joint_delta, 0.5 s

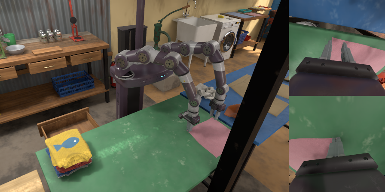R joints -28 66 12 70 -1 31 -60, 493 38 813, 3 0 -100, -100 1 -3, 2. L joints 11 70 -8 94 0 25 -101, 503 274 828, -1 0 -100, 100 -1 -1, 32. Torso joints 759. Base. Camera 1102 -834 1709, -66 52 -55, 59 81 6

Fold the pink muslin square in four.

R500504500498501501499498 L500511504493503484498500 B500500500
